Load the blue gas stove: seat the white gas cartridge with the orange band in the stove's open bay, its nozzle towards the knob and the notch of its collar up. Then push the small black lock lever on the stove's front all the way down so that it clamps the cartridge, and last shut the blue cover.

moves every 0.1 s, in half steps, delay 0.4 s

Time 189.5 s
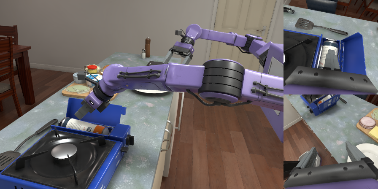C523 R542581527451572451427497569094e651554566 L448604436435574517525500597000e547544375

hold
L500504500
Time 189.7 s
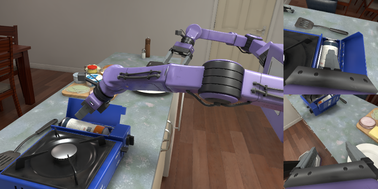C523 R542581527451572451427497569094e651554566 L448605436435574517525500597000e547545375

hold
R500500500
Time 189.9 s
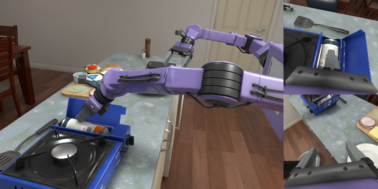C523 R542581527451572451427497569094e651554566 L448607436435574517525500597000e547546375

hold
L506490497
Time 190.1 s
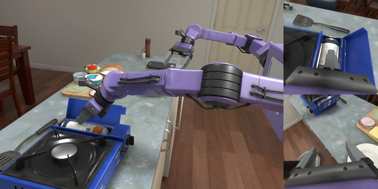C523 R542581527451572451427497569094e651554566 L448609435435574517525500597000e547546376

L514468495500500502500e506464483
L537448484503500510500
L571442467504500518500
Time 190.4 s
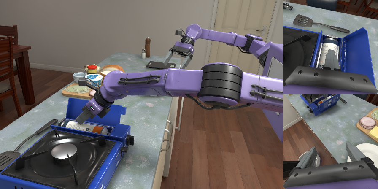C523 R542581527451572451427497569094e651554566 L448609435435574517525500597000e547546376

L603454449506500521500
L622470433506500521500
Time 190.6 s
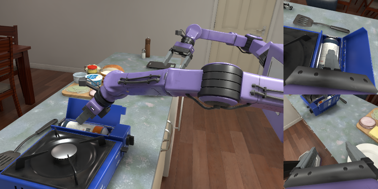C523 R542581527451572451427497569094e651554566 L448609435435574517525500597000e547546375

L627484423506500519500
L626492417506500516500
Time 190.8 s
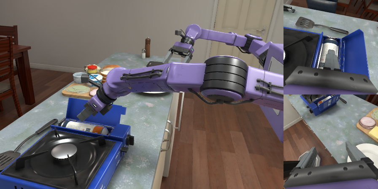C523 R542581527451572451427497569094e651554566 L451604434433572517525500597000e548542373

L622498415506500516500
L620502415506500516500
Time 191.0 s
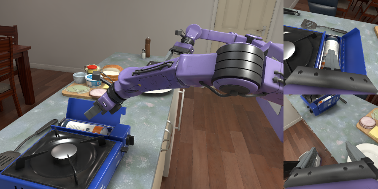C523 R542581527451572451427497569094e651554566 L459600430428567518525501597000e550533365

L603516427503500514500
L573536448503500512500
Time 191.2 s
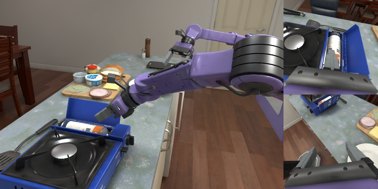C523 R542581527451572451427497568094e651554566 L470599423425563519525501597000e555528354

L539556472
L513568489502500504500
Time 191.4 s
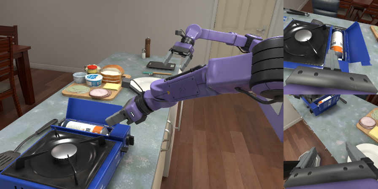C523 R542581527451572451427497569094e651554566 L479599416422559520525500597000e559526344

L502560496500500502500
L498538498
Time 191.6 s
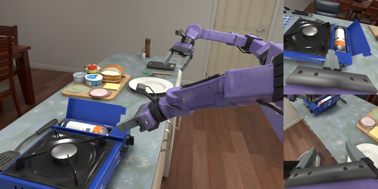C523 R542581527451572451427497569094e651554566 L488600410420556521525500597000e564528335

hold
hold
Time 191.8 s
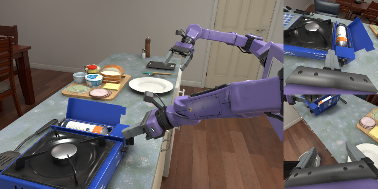C523 R542581527451572451427497569094e651554566 L491604408418554521525500597000e566531331

hold
hold
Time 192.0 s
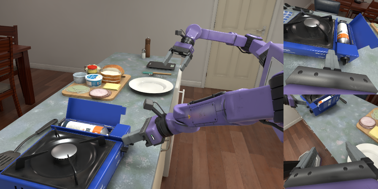C523 R542581527451572451427497569094e651554566 L491610408418553522525500597000e564534331

L500512500
L502522500
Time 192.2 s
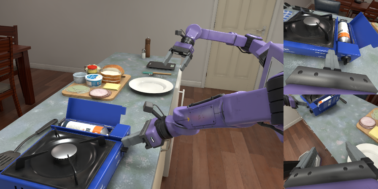C523 R542581527451572451427497569094e651554566 L491611407418553521525500597000e563535331

L502530500
L502534500
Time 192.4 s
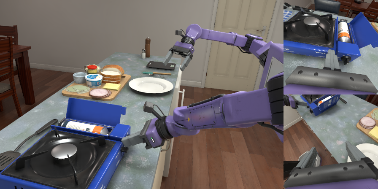C523 R542581527451572451427497569094e651554566 L491611407418553521525500597000e563535331

L500536500
L500538500
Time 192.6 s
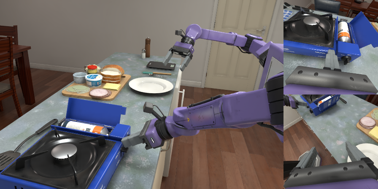C523 R542581527451572451427497569094e651554566 L491612407418553521525500597000e563535332

L500536500
L500536498
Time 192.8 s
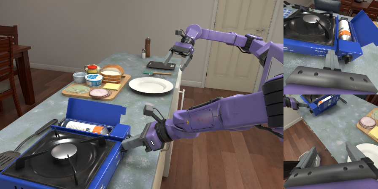C523 R542581527451572451427497569094e651554566 L491614407418553521525500597000e562536332

hold
L500518498
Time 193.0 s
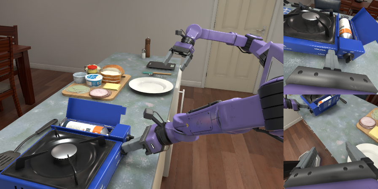C523 R542581527451572451427497569094e651554566 L491617407418553521525500597000e561538333

hold
hold
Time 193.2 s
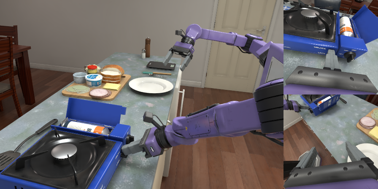C523 R542581527451572451427497569094e651554566 L491619408418553521525500597000e560539333

hold
L502486498
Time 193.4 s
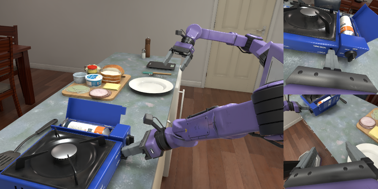C523 R542581527451572451427497569094e651554566 L491620408418552522525500597000e560540334

L508458497
L511424507
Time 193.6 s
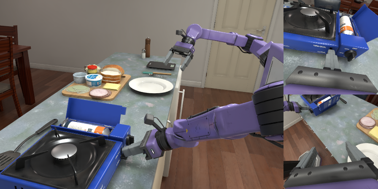C523 R543581527450571451427497569094e651554566 L491620408417552522526500597000e560541334

L516404520
L520414554
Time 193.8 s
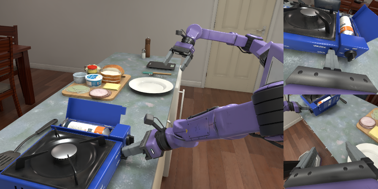C523 R542581527450572451427497569094e651554566 L491620408417552522526500597000e560541334

L519434589500500498500
L518456617500500496500
